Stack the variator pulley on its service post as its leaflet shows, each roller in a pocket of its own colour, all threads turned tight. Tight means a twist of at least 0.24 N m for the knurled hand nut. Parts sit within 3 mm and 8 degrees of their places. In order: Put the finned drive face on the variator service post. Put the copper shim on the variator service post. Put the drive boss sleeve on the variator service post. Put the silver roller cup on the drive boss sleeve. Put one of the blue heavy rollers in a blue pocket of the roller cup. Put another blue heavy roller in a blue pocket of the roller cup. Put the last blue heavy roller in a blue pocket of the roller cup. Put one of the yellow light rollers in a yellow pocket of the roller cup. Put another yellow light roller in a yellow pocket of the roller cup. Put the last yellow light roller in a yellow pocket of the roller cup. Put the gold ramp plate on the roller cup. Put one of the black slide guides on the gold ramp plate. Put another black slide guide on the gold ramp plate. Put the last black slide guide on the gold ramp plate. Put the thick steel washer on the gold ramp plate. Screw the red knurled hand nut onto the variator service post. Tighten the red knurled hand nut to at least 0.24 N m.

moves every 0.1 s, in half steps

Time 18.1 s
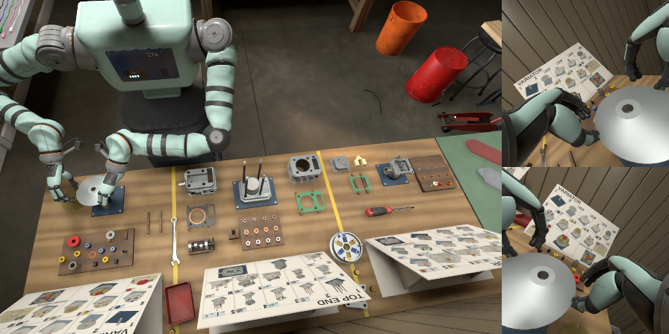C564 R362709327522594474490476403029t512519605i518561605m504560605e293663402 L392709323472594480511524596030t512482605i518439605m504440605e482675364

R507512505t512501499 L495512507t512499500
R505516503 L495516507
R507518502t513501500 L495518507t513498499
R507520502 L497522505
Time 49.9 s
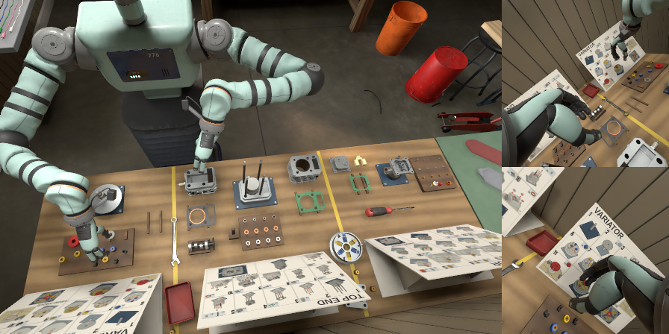C564 R408692283505600501510500401033t513517605i518562606m503562605e340660345 L470670339474597501503500600030t513482605i518439605m504440605e549639394

Rt500489501i498513501m501485489
Rt500480501i496521500m502475472
Rt500479499i496521498m502480465
Rt500483497i497514497m501490470
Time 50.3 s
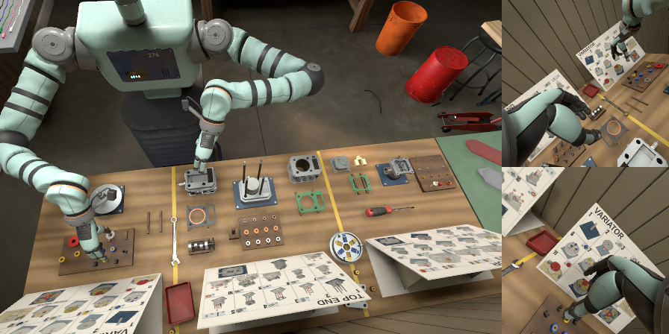C564 R408692283505600501510500401046t513502606i515579607m504541586e340660345 L470670339474597501503500600030t513482605i518439605m504440605e549639394

hold
Rm500500493
hold
hold
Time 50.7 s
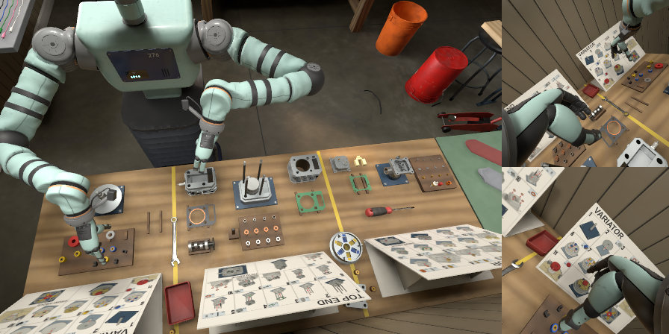C564 R408692283505600501510500401061t513490603i513589604m505537563e340660345 L470670339474597501503500600030t513482605i518439605m504440605e549639394

B500503500
B500508500
B500514500
B500520500
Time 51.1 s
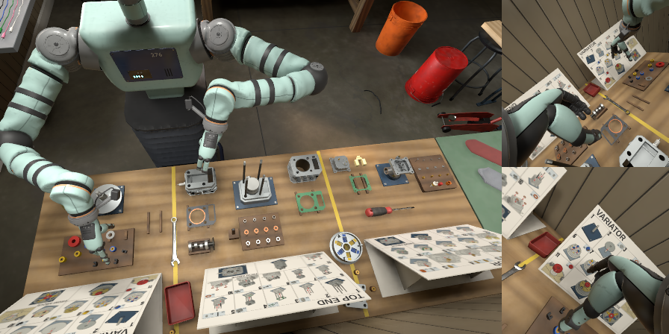C564 R411692284505600501510500401061t512489603i513589604m505537562e343660345 L474669339475597501503500600030t513482605i518439605m504440605e553639394

B500526500
B501532500
B501538500
B500543500
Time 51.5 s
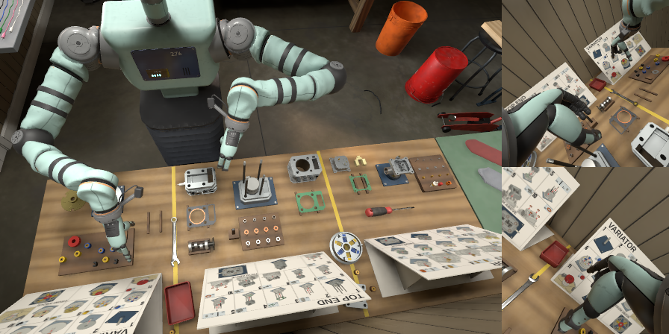C564 R427692285505600501510500401061t512489603i513589604m505537562e357660347 L489670341474597501503500600030t513482605i518439605m504440605e567639396

B500547500
B501552500
B501556500
B501559500
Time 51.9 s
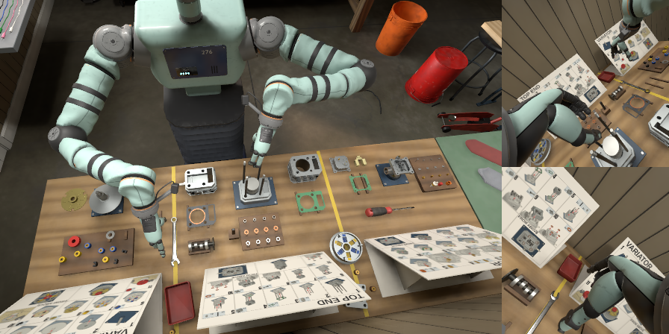C564 R450692289505600501510500401061t512489603i513589604m505537562e380660350 L513669345474597501503500600030t513482605i518439605m504440605e589639399

B501562500
B501566500
B501568501
B500569501
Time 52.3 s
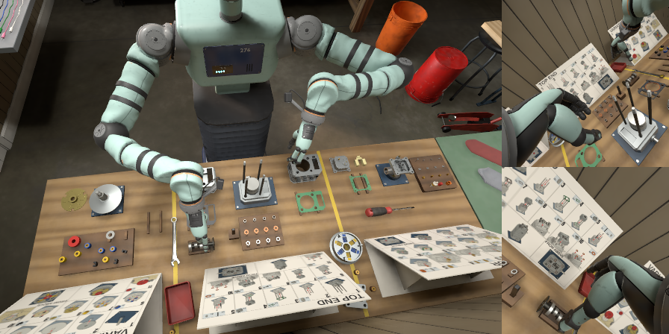C564 R480692293505600501511500401061t512489603i513589604m505537562e408660354 L543670349474597501503500600030t513482605i518439605m504440605e618639403

B500571500
B501571500
B501571500
B501572500
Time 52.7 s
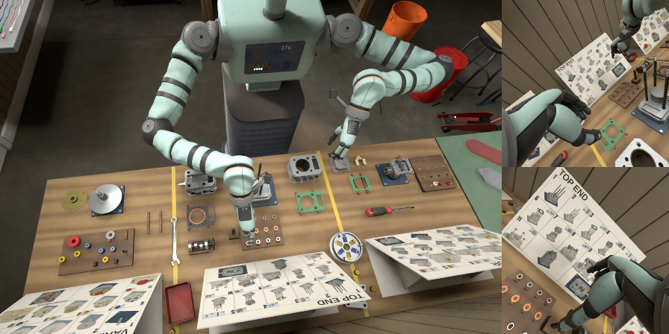C564 R512692297505600501510500401061t512489603i513589604m505537562e440660358 L574670353474597501503500600030t513482605i518439605m504440605e649639407

B501571500
B501568500
B501567500
B501565500
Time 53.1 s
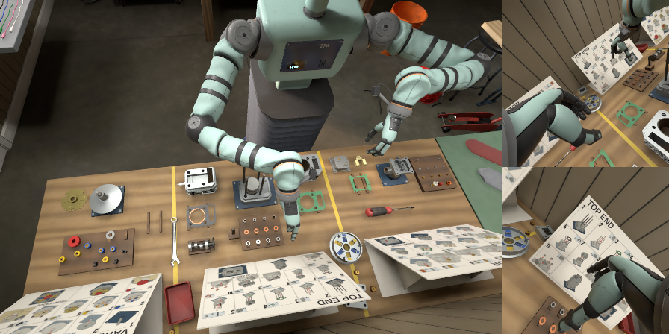C564 R539692301505600501510500401061t512489603i513589604m505537562e471660362 L601670357474597501503500600030t513482605i518439605m504440605e680639411

B501561500
B501557500
B500554500
L494496502500500500500 B500550500
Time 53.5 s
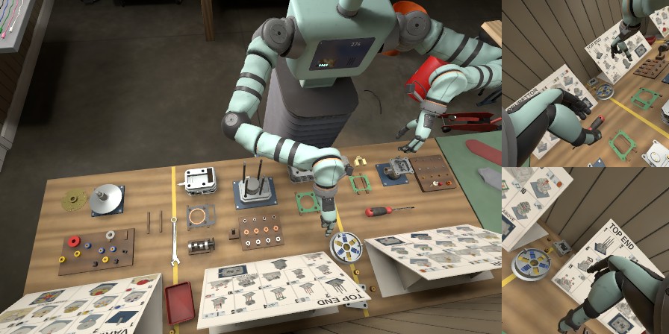C564 R568692304505600501510500401061t513489603i513589604m505537562e497660366 L630670360474597501503500600030t513482605i518439605m504440605e706639415

B501545500
B501540500
B500535500
B500529500
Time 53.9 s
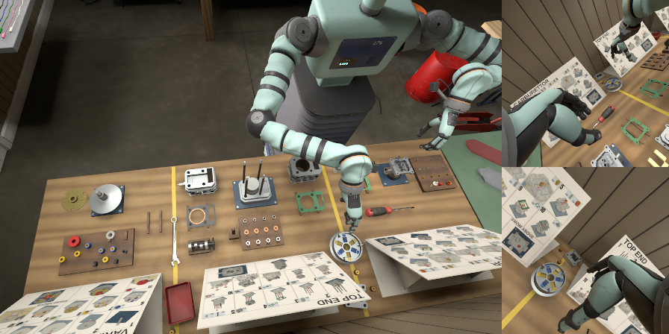C564 R583692306505600501510500401061t513489603i513589604m505537562e515660368 L646670363474596501503500600030t513482605i518439605m504440605e724639417

B500523500
L494496502 B500518500
B500512500
B500505500
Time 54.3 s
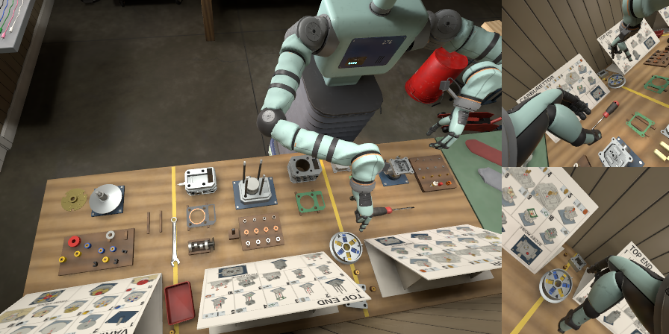C564 R592691308504600501510500401061t513489603i513589604m505537562e523660370 L654670364474596501503500600030t513482605i518439605m504440605e732639418

hold
R494498502
hold
hold
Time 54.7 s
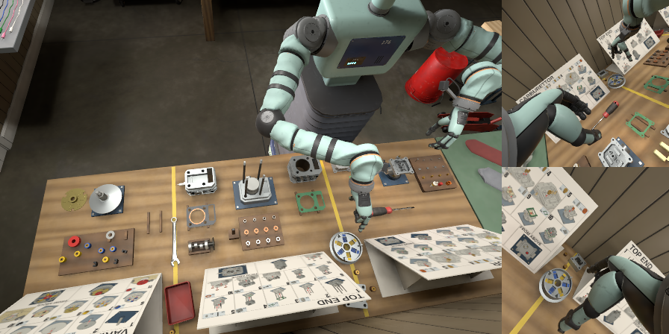C564 R591692308505600501510500401061t513489603i513589604m505537562e523660370 L653669364474597501503500600030t513482605i518439605m504440605e733639419

hold
R503512495t500509501i499497501
R503530485t500515501i499491501
R505550473500502497500t500516501i500488501
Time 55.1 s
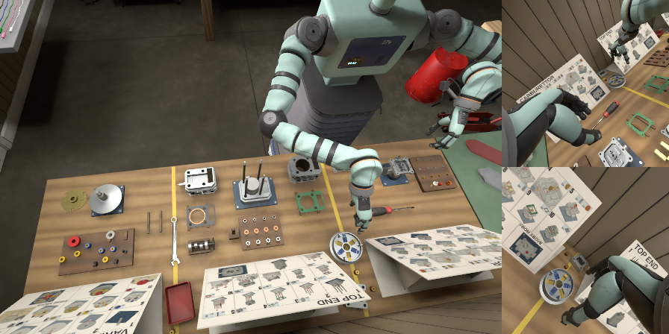C564 R592697305505600501510500401047t513500604i512582605m505537562e525662370 L654670364474597501503500600030t513482605i518439605m504440605e733639419

R507568464499502496500t500514500i500488500
R510576461499500496500t500512500i500489500
R510576461499500496500t500506500i500488500
R510576461499502496500t500505500i500495500
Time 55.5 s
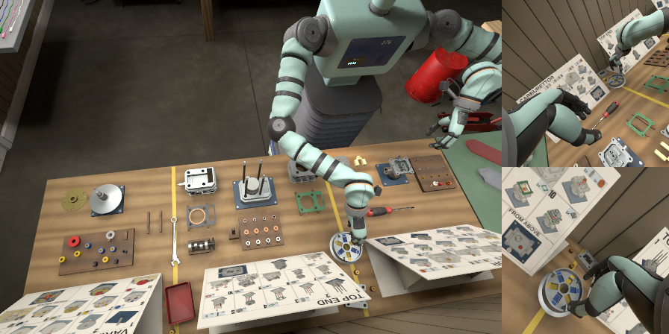C564 R594714296508600502510501400027t513512604i512568605m505537562e532668370 L654670364474597501503500600030t513482605i518439605m504440605e733639419

R509574463499502496500t500502500i500495500
R506558472t500502500
R504536482496500498500t500500501
R501516492t500503500i500496500
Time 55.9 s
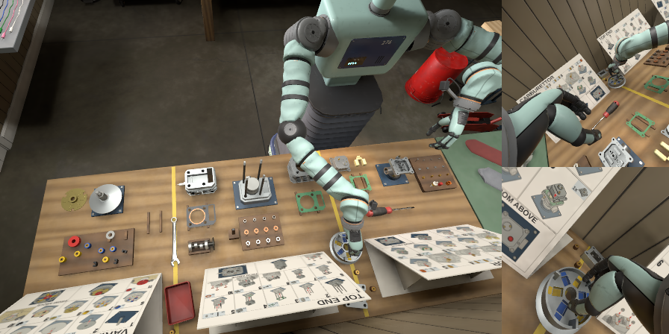C564 R596726290510600501509500400024t512514605i513565605m505537562e541672370 L654670364474597501503500600030t513482605i518439605m504440605e733639419

Rt501500500i500499500
Rt500500499
Rt500499500i500501500
Ri500501500
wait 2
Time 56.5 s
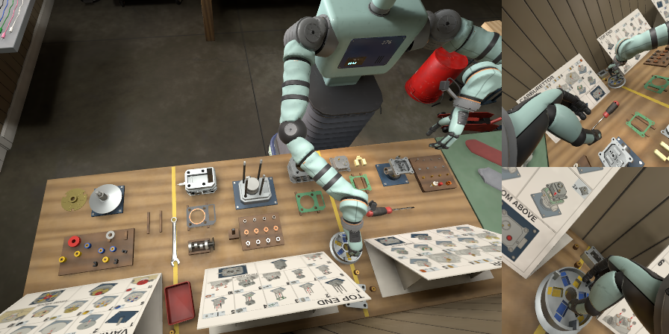C564 R596726290510600501509500400024t513514604i513564605m505537562e542672370 L654670364474597501503500600030t513482605i518439605m504440605e733639419

R500506503
R501516502502502499500
R501524502
R500526503
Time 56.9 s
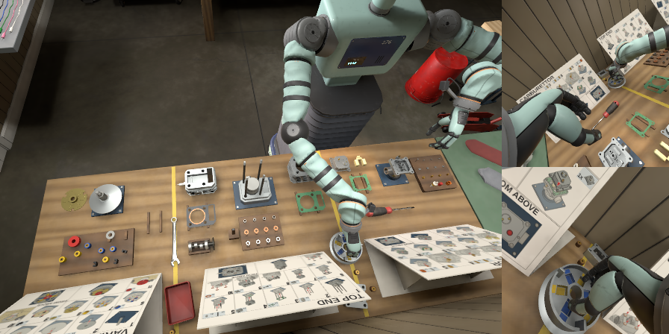C564 R596730290510599502508501400024t513514604i513564605m505537562e544673370 L654670364474597501503500600030t513482605i518439605m504440605e733639419

R498522501
R500514503
hold
R498500504
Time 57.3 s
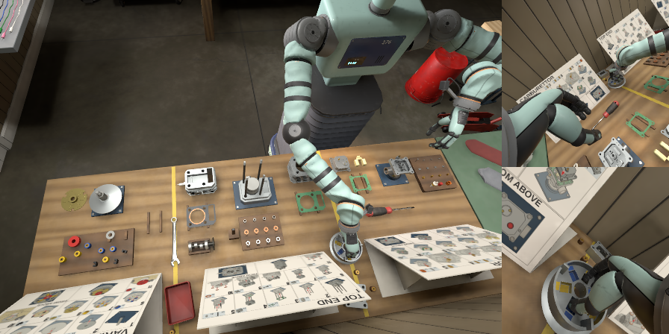C564 R596733290510599501508500400024t513514604i513565605m505537562e545674371 L654669364474597501503500600030t513482605i518439605m504440605e733639419

hold
hold
Rt500506500i500494500
Rt500511500i500489500
Rt500505499i500495499
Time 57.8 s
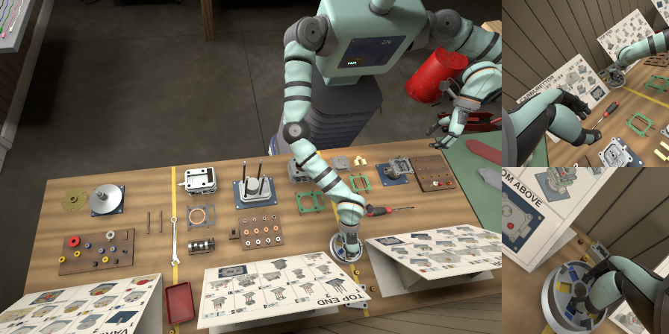C564 R596733290510599501508500400018t512518605i512560606m505537562e545674371 L654669364474597501503500600030t513482605i518439605m504440605e733639419

Rt501511497i502490497m500500498
Rt502518495i503484495m500500497
Rt502520495i503482495
Rt502520495i502482495m500500497
R498500501499500498500
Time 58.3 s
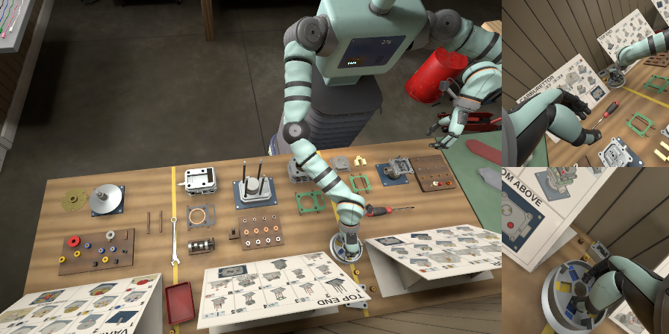C564 R596733290510599502508501400016t513519604i514559605m505537559e546674371 L654670364474597501503500600030t513482605i518439605m504440605e733639419

R498494501m500500497
R497484502
R498468504
R498450507m500500498
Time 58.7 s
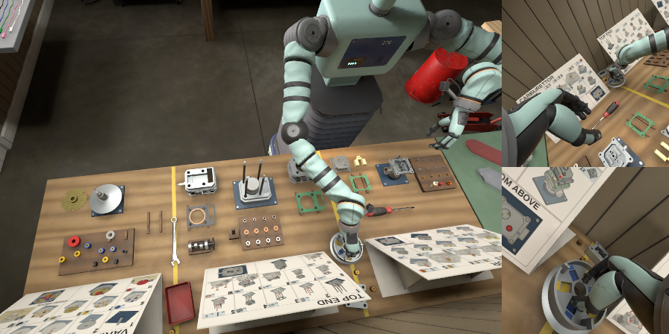C564 R596732290511599501508500400016t513519604i513559605m505537556e544674371 L654670363474597501503500600030t513482605i518439605m504440605e733639419

R493432521e463480496
R489416537e445478498
R486406550m500500498e440478502
R483402556e444476503
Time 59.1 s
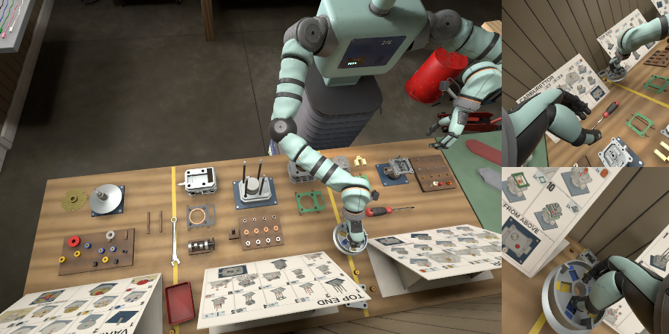C564 R594714297511599500508499400016t513519604i513559605m505537554e532670371 L654670364474596501503500600030t513482605i518439605m504440605e733639419

R483398556e450470501
R482398558e454464500
R485410552e466464499
R491430540e478468497
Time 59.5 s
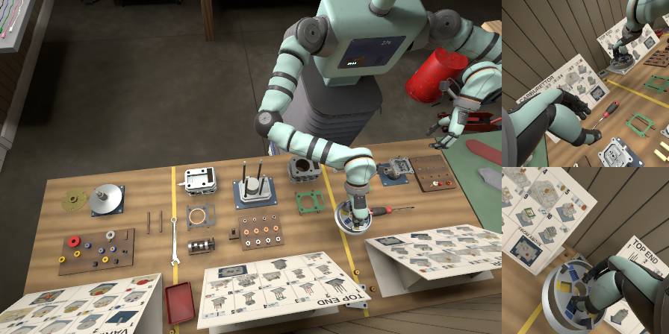C564 R591694308511599500508499400016t513519604i513559605m505537553e521663371 L654669364474597501503500600030t513482605i518439605m504440605e733639419

R493454526
R496478511
hold
hold
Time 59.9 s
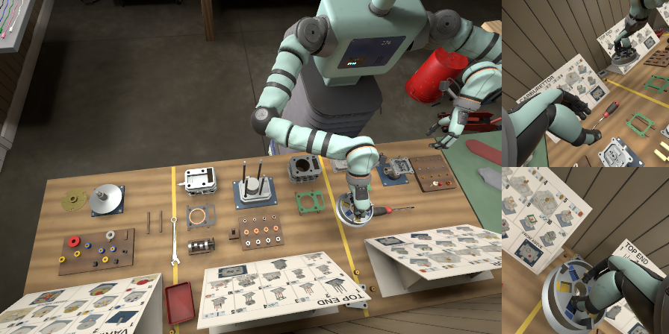C564 R590689311511599501508500400016t513519604i513559605m505537553e519660371 L654670364474597501503500600030t513482605i518439605m504440605e733639419

hold
hold
hold
hold
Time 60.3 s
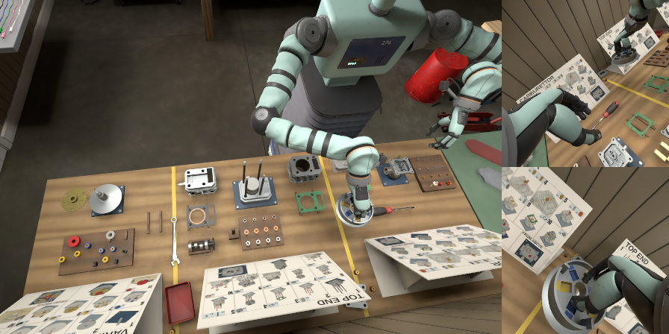C564 R590689311511599501508500400016t513519604i513559605m505537553e519660371 L654669364474597501503500600030t513482605i518439605m504440605e733639419

R501494504
hold
hold
hold
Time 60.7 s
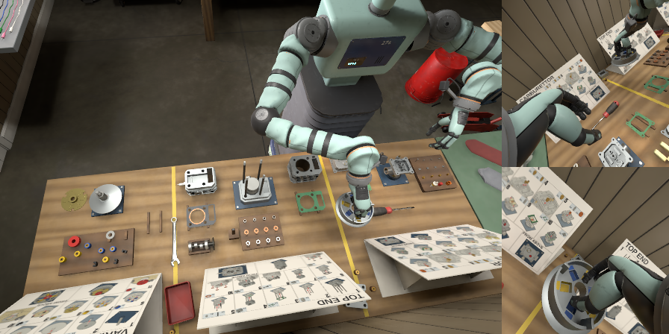C564 R590688312511599501508500400016t513519604i513559605m505537553e519660371 L654670364474597501503500600030t513482605i518439605m504440605e733639419

B500499500
B500495500
B500488500
B500482500
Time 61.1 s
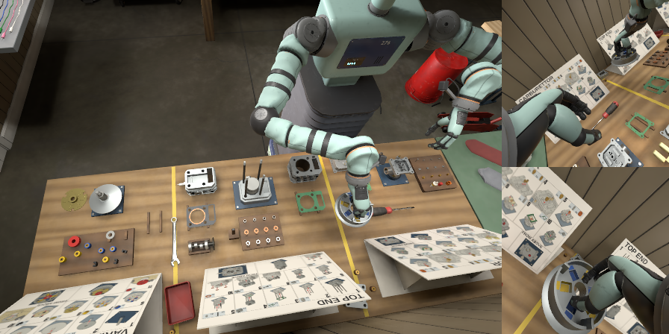C564 R588688311510599501508500400016t513519604i513559605m505537553e516660371 L652670364473596501503500600030t513482605i518439605m504440605e730639418

B500476500
B500470500
B499465500
B499459500
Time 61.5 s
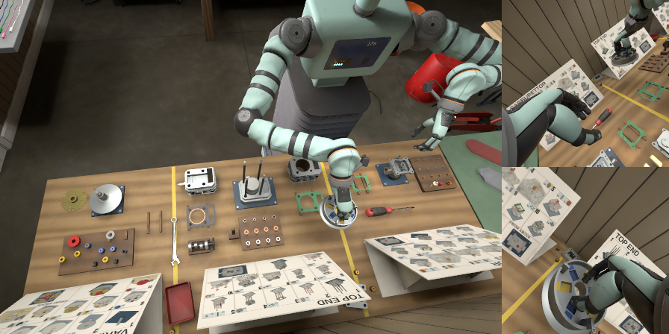C564 R577688310511599501508500400016t513519604i513559605m505537553e504660369 L641670362474597501503500600030t513482605i518439605m504440605e717639416

B500454500
B500450500
B499446500
Rt503520494m500501499 B499442500
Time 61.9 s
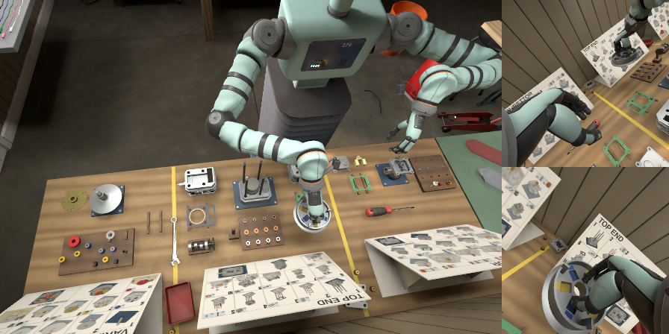C564 R553689306511599501508500400016t513519604i513559605m505537553e482660366 L617670359474596501503500600030t513482605i518439605m504440605e696639413

B499438500
B499435500
B500433500
B500432499
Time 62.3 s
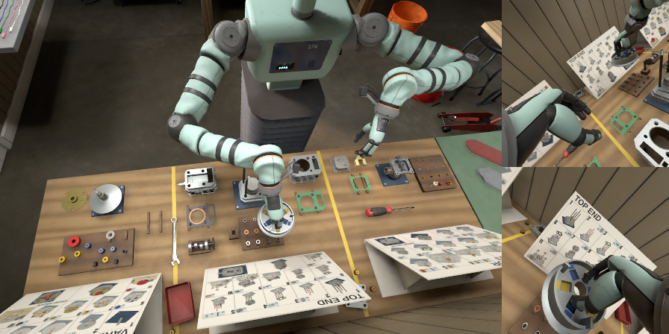C564 R524688303511599501508500400016t514520604i513560605m505538552e453660362 L588669355474597501503500600030t513482605i518439605m504440605e667639410

B499430499
B499429500
B499429500
B499428500
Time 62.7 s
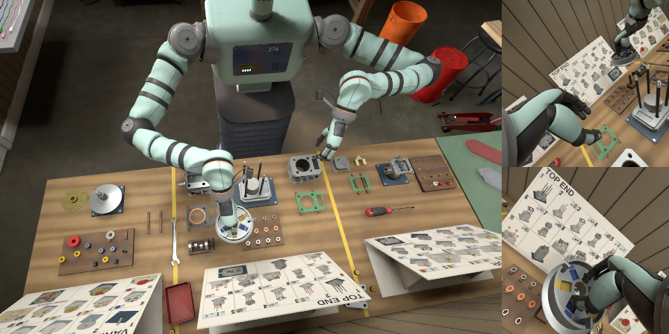C564 R493688298511599501508500400016t514520604i513560605m505538552e422660358 L557670350474597501503500600030t513482605i518439605m504440605e636639405

B500429500
B500431500
B499433500
B499435500
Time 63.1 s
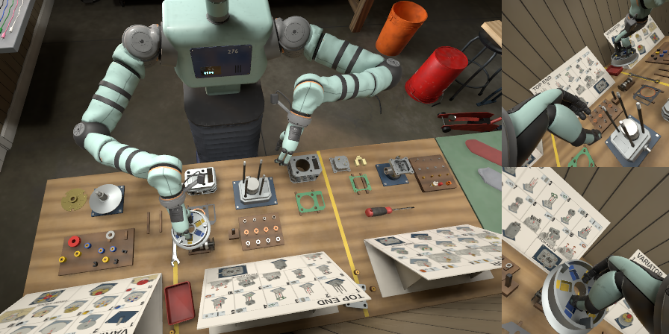C564 R462689294511599501508500400016t514520604i513560605m505538552e391660354 L525670346474597501503500600030t513482605i518439605m504440605e605639401

B499437500
B499441500
B500445500
B500449500
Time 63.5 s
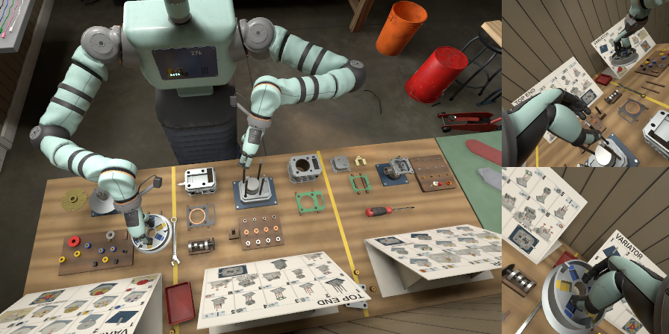C564 R435688291511599501508500400016t514520604i513560605m505538552e365660350 L499669343474597501503500600030t513482605i518439605m504440605e579639397

B499453500
B499458500
B500463500
B500469500
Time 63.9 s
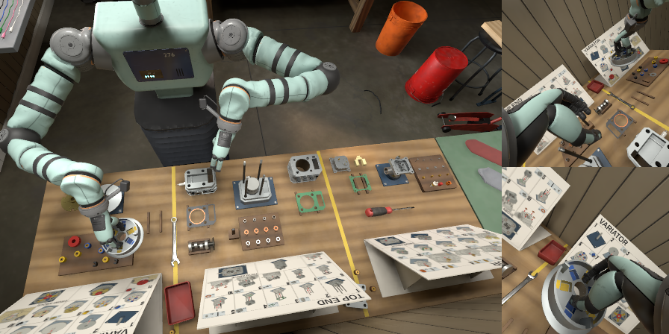C564 R416688288511599501508500400016t514520604i513560605m505538552e346660348 L480669340474597501503500600030t513482605i518439605m504440605e560639395

B500475500
B500481500
B500487500
B500493500
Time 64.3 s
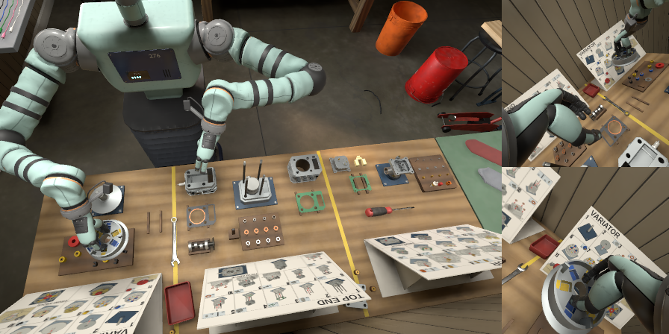C564 R407689287511599501508500400016t514520604i513560605m505538552e337660346 L471670339474597501503500600030t513482605i518439605m504440605e551639394

hold
hold
hold
hold
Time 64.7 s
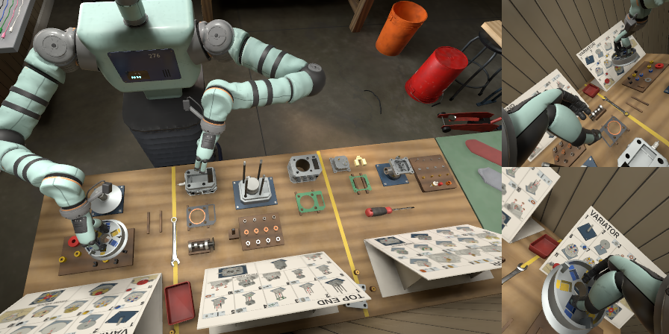C564 R407688287511599501508500400016t514520604i513560605m505538552e336660346 L471670339474597501503500600030t513482605i518439605m504440605e550639393

hold
R486502518500504500500t501519495
R475510540500510500500
R463518560500516500500
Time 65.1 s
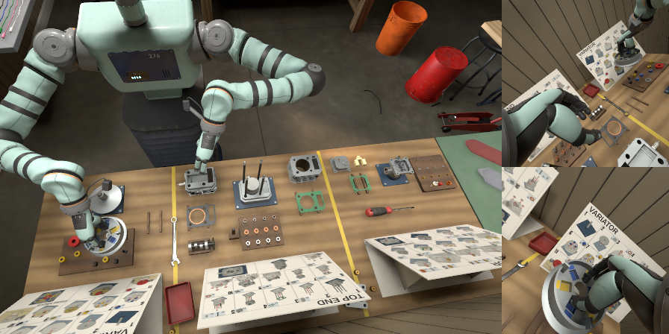C564 R405690291511599501505500400016t514520604i513560605m505538552e333661348 L471670339474597501503500600030t513482605i518439605m504440605e550639393

R453524576500520500500
R446526583500522500500
R445528585500524500500
R446530583503524500500
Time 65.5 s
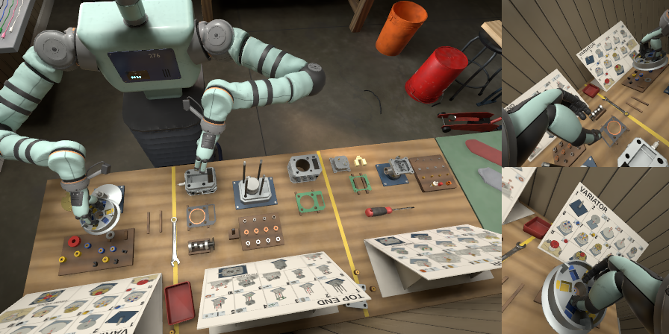C564 R393697308511599498488499401017t513520604i513560605m505538552e321663357 L471669339474597501503500600030t513482605i518439605m504440605e550639394

R446530583503522500500
R446530583501522502500
R449528581501522502500
R460522565501518502500
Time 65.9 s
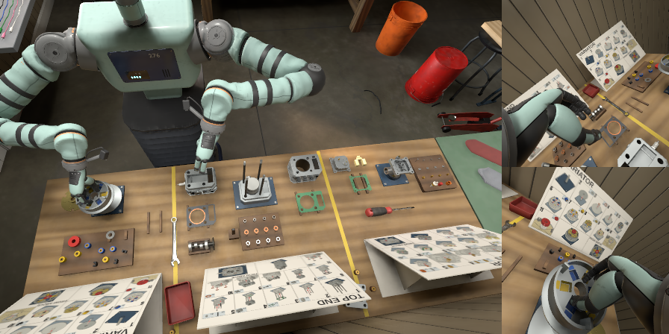C564 R382704325511599496472500404017t513520604i513560605m505538552e311664367 L471670339474597501503500600030t513482605i518439605m504440605e550639393

R470514546501514502500
R484506525
hold
hold
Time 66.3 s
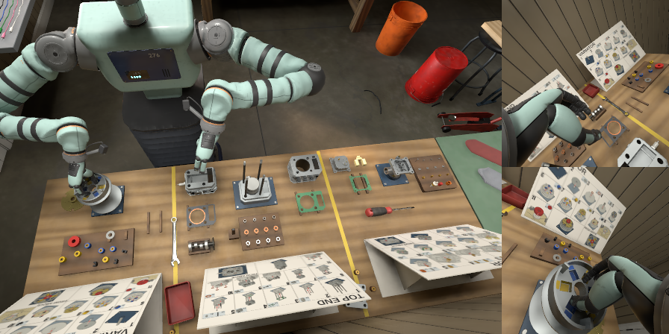C564 R378707331511599496466500406017t513520604i513560605m505538552e308664371 L471669339474597501503500600030t513482605i518439605m504440605e550640393

hold
hold
R500500503501500502500
R498508501
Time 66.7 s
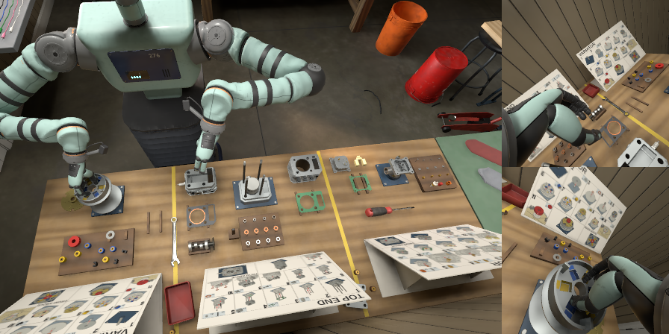C564 R378707331510599497466500406017t513520604i513560605m505538552e308664371 L471669339474597501503500600030t513482605i518439605m504440605e550639393

R498520501501502502500
R500530503500502503500
R501528502
R500522503
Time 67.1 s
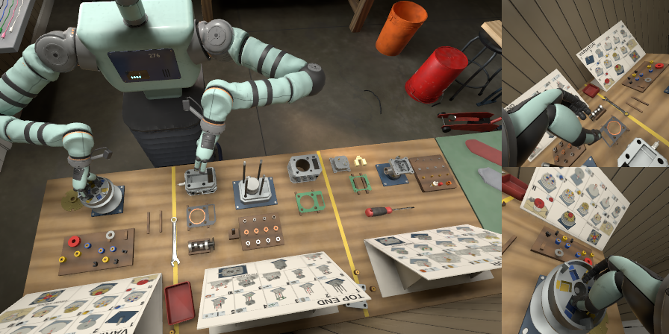C564 R377714331508600497465500406017t513520604i513560605m505538552e309668372 L471670339474597501503500600030t513482605i518439605m504440605e550640393

R500514503
R500506503
R500500503
hold
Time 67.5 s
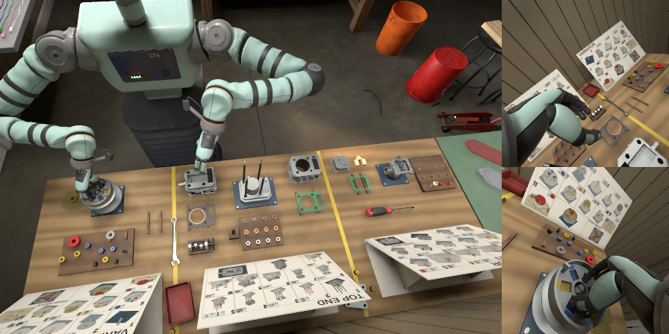C564 R377716331508600497465500406017t513520604i513560605m505538552e309670373 L471669339474597501503500600030t513482605i518439605m504440605e550639393

R501496502
hold
hold
R500504503500500497500
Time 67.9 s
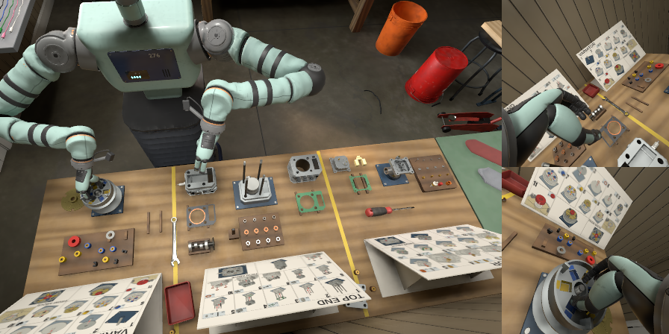C564 R377717331508600497465500406017t513520604i513560605m505538552e309670373 L471670339474597501503500600030t513482605i518439605m504440605e550639393

R500514503498500494500
R497520502495500491500
R497522502494500487500
R497518502496498488500
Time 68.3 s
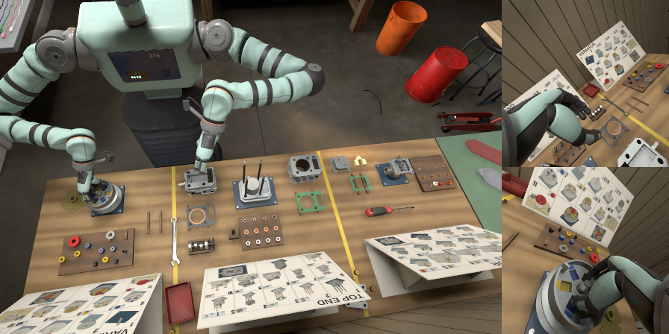C564 R377721331514599495465500406017t513520604i513560605m505538552e307671377 L471670339474597501503500600030t513482605i518439605m504440605e550639393

R500508503498500494500
R500500503
R500496503499500498500
hold
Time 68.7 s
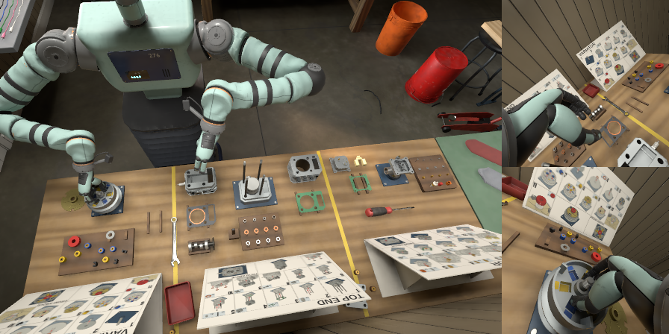C564 R377723331518598494465500406017t513520604i513560605m505538552e306671378 L471670339474597501503500600030t513482605i518439605m504440605e550640393

hold
hold
R501498502t501510498i501490498
Rt499500500i500499500
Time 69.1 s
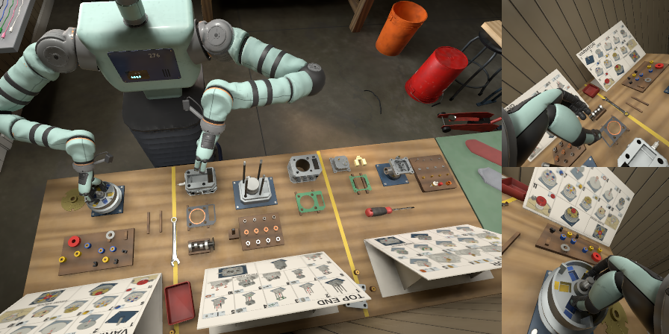C564 R377723331518598493465500406017t513519605i513560605m505538552e306671378 L471669339474597501503500600030t513482605i518439605m504440605e550639393

Rt500499500i500501500
Rt500498500i500501500
Rt500498500i500502500
Rt500497500i500502500
Rt500497500i500503500
Rt500497500i500501500
Rt500497500i500499500
hold
